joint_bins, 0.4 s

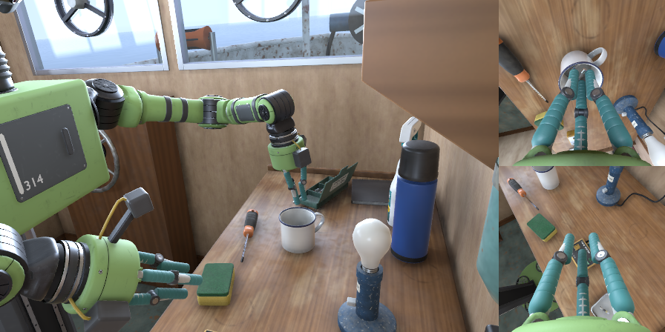R joints 25 52 -20 133 -104 65 -36, 443 -103 201, 42 70 -58, 89 -19 41, 25. L joints 58 57 -53 103 67 -96 -31, 506 319 115, 18 5 -98, 91 37 19, 12. Torso joints 770. Camera 682 -423 522, -34 86 -38, 94 34 -8

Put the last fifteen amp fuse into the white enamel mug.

128 128 128 128 128 128 128 63 129 123 127 129 127 126 126 27 128
